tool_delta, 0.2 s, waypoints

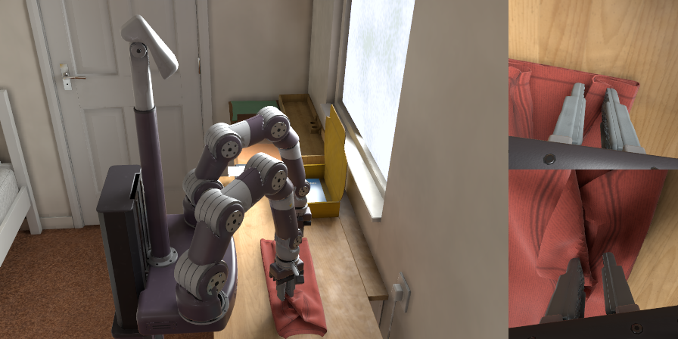R 98 1169 1203, -1 100 -1, -86 -1 -51, 23. L 149 1182 1490, 0 100 0, 100 0 7, 21. Base. Camera 1209, 0 51 86, 100 0 0

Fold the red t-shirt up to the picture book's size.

R500506500 L500493500500500500500
